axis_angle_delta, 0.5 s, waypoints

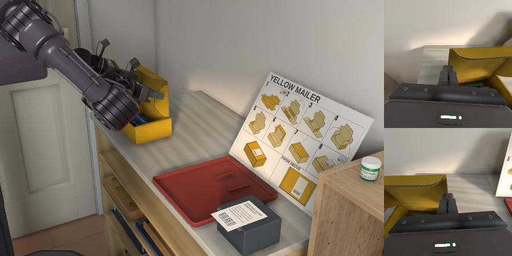R 492 -86 163, 90 15 -41, 17 -99 0, 3. L 486 130 165, 90 -14 -42, -16 -99 -1, 3. Base. Camera -124 -1415 748, 44 79 -44, 87 -49 0

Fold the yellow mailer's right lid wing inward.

right position: -1.5 1.0 -0.7; rotation: 0.08 -0.51 -0.86 15.6; gripper: 0.5
left position: -1.5 -0.9 -0.8; rotation: -0.08 -0.51 0.86 15.7; gripper: 0.5
